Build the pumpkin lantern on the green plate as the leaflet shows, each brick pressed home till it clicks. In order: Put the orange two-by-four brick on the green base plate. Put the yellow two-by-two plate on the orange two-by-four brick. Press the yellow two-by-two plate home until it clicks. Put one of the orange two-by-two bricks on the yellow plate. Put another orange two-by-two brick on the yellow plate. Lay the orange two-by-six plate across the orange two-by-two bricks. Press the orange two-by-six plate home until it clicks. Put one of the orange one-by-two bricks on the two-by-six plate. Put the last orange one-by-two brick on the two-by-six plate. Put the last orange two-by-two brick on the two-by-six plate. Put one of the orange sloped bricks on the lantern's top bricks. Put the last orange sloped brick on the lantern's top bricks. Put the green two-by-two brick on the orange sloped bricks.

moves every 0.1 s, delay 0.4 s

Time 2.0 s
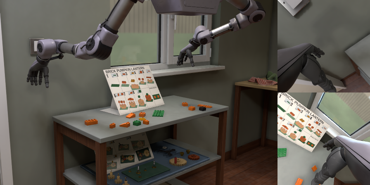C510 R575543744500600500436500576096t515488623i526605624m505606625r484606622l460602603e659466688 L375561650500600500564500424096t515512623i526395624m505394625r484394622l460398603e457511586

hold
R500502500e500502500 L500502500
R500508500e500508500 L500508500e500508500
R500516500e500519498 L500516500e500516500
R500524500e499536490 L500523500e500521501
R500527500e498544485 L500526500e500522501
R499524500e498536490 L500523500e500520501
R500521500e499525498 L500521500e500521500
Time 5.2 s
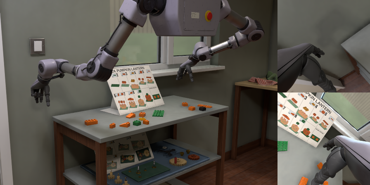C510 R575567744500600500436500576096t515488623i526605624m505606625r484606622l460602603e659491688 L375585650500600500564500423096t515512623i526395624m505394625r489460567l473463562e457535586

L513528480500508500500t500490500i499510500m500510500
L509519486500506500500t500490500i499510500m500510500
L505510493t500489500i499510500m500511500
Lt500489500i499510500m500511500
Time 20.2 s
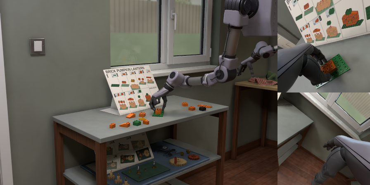C510 R691567801500600500436500577096t515488623i526605624m505606625r484606622l460602603e775491745 L530607712500600500599500485038t515481624i523428626m505428625r488458558l472461552e613546653

L495494493t500499500
Lr500500501l500500501
hold
hold
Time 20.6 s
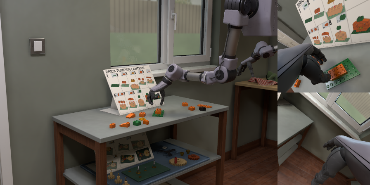C510 R691567801500600500436500577096t515488623i526605624m505606625r484606622l460602603e775491745 L527597708500600500600500491039t515481625i523427626m505426626r489460565l473462558e612547651

hold
Lt500503500i500495501m500504498
Lt500513501i501485502m500517487
Lt500524500i502476500m500527469
Lt500527498i502476498m500523461
Lt500519497m500511469
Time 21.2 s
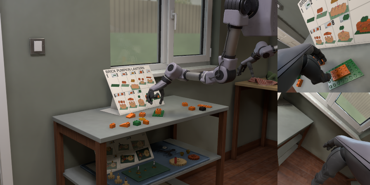C510 R691567801500600500436500577096t515488623i526605624m505606625r484606622l460602603e775491745 L526596707500600500600500492039t515480625i523427626m505427625r489460566l473462559e611547650

Li501493498m500503484
Lm500501494
Lm500500495
Lt501498501i500501501
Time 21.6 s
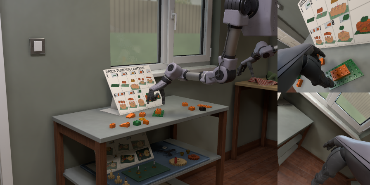C510 R691567801500600500436500577096t515488623i526605624m505606625r484606622l460602603e775491745 L526596707500600500600500492060t515503625i525402626m505454594r489460566l473462559e611547650

L497501495500499500500t500491501i499508501m500499498
L492502488500497500500t500487501i499512501
L485504479500494500500t500487500i499512500
L480505471500492500500t500489494i499509496
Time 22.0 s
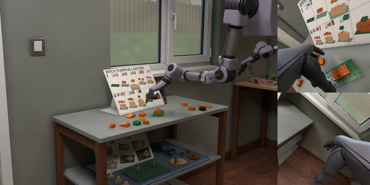C510 R691567801500600500436500577096t515488623i526605624m505606625r484606622l460602603e775492745 L526596707500600500600500492071t515512623i526395624m505457576r489460566l473462559e611547650

L476507464500490500500t500490490i499509492
L474508462500489500500t500490486i499509488
L474509462499489500500t500492491i499509488
L476510466499490500500t500496494i500504493
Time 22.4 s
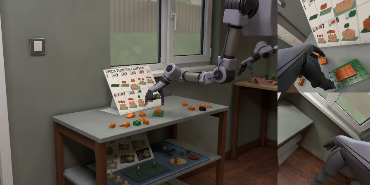C510 R691567801500600500436500577096t515488623i526605624m505606625r484606622l460602603e775491745 L523597702500600500600500496052t515499624i525407626m505456574r489460566l473462559e609547646

L481511473500492500500t500500499i500499500
L488512483500494500500t501495499i500505500m500500498r500500499l500500499
L495509491t500499500i500502499m500501500r500501500l500500501
L498504497500499501500t500497500i500503499m500500499l500501500
